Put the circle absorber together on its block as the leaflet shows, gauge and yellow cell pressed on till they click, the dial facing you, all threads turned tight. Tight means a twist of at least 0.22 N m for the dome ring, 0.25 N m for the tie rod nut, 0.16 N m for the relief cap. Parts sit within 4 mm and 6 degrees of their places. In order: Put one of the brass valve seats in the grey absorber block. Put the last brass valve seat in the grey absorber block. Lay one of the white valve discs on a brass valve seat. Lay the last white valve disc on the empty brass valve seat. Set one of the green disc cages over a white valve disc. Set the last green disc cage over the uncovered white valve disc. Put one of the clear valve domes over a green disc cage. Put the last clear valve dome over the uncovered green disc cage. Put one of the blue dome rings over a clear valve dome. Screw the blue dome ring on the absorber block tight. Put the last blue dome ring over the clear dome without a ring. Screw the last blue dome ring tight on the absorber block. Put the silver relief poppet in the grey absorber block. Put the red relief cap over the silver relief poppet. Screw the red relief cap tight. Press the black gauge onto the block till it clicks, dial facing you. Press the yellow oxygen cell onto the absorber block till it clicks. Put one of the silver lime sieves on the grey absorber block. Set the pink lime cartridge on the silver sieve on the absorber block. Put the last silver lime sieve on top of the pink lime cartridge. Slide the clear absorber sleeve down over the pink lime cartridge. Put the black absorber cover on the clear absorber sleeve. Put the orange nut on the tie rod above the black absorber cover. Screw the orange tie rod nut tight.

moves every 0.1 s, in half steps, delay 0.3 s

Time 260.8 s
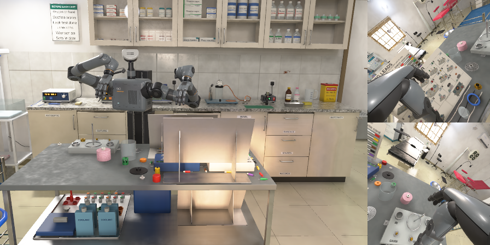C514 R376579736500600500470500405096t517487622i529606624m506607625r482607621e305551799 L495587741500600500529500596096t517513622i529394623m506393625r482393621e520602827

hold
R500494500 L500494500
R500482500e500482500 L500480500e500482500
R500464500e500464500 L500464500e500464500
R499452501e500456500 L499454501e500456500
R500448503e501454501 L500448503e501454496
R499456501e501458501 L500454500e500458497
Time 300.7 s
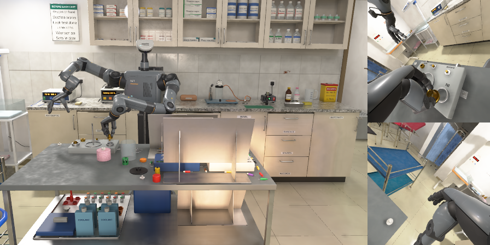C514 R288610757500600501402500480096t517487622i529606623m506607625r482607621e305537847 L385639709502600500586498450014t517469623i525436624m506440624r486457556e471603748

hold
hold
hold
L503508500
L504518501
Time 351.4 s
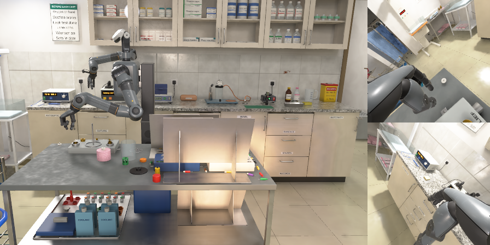C514 R290593941501600500458500591096t517487622i529606623m506607625r482607621e382520946 L310630731502600500600498504007t517470624i525437625m506456575r487460567e415612742

L448476556499456499500
L461480540499468501500
L479488521499484501500
L496496504500494500500
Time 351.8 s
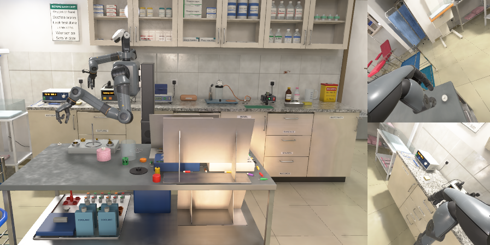C514 R290593941501600500458500591096t517487622i529606623m506607625r482607621e382520946 L297623746501600500591499541007t517470624i525437625m506456575r487460567e395618750

hold
hold
hold
hold
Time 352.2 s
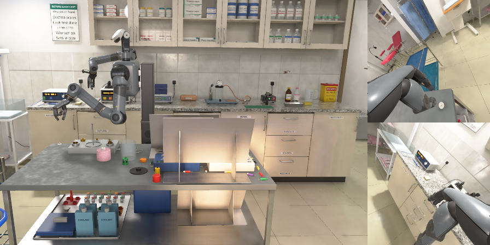C514 R290593941501600500458500591096t517487622i529606623m506607625r482607621e382520946 L293621750501600499586500551007t517470624i525437625m506456575r487460567e390619752

B504500500
L500500500 B514500500
B529500499
B542500499
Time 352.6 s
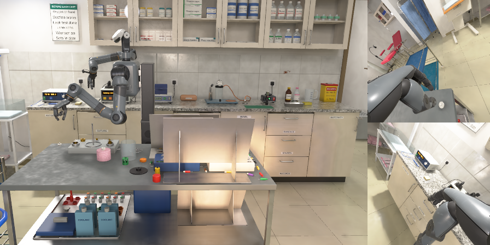C514 R290593941501600500458500591096t517487622i529606623m506607625r482607621e381520946 L293621750501600499586500551007t517470624i525437625m506456575r487460567e390619752

B552500499
B556500499
B556500499
B550500499
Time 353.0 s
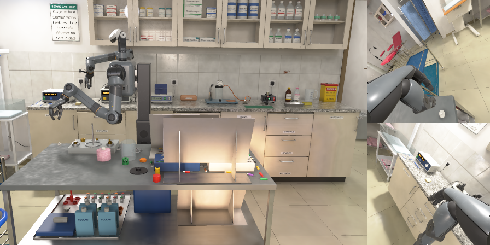C514 R277593940501600500458500591096t517487622i529606623m506607625r482607621e365520946 L279621749500600499586500551007t517470624i525437625m506456575r487460567e373619751

L508496500 B541500499
B528500499
B513500500
B499500501
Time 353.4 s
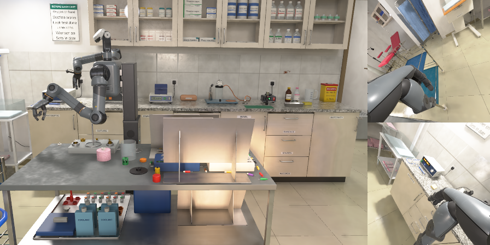C514 R252593940501600500458501591096t517487622i529606623m506607625r482607621e343520945 L254622748501600499586500551007t517470624i525437625m506456575r487460567e350619750

B487500504
B476500509
B466499513
B458499516
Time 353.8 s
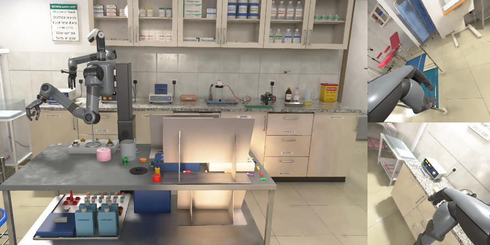C514 R248594940502600500458501591096t517487622i529606623m506607625r482607621e341520945 L250622748501600499586499551007t517470624i525437625m506456575r487460567e349619750

B450499518
B443499519
B439499521
B435499522
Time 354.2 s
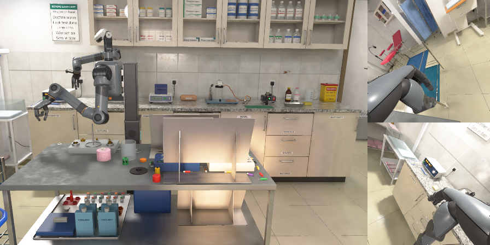C514 R260593935501600500454501589096t517487622i529606623m506607625r482607621e354520945 L269622744501600499584500554007t517470624i525437625m506456575r487460567e371619750

B434498523
B434498524
B436498522
L500500500 B440499519
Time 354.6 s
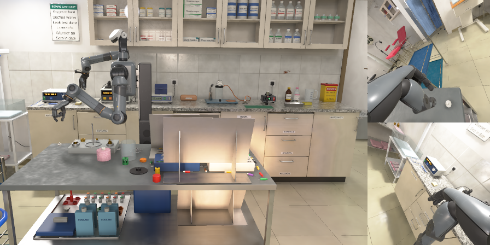C514 R281593931501600500449500586096t517487622i529606623m506607625r482607621e373520946 L303621741501600499580500560007t517470624i525437625m506456575r487460567e404619753

B445499517
B452499516
B460499514
B468499510
